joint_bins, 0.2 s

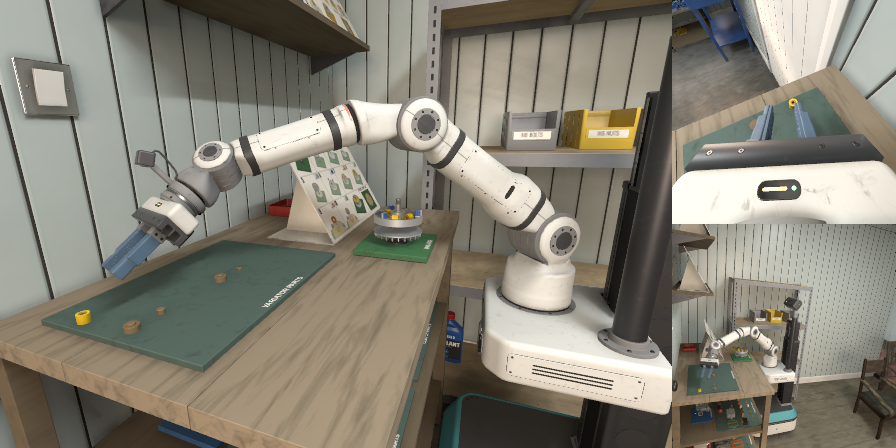R joints -34 47 58 49 37 115, 692 554 926, 29 75 -59, 93 -37 -1, 30. Torso joints 306. Base. Camera 199 888 1117, 37 -89 -26, -93 -38 -2

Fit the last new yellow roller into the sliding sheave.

124 151 95 117 130 145 69 128 128 128 128
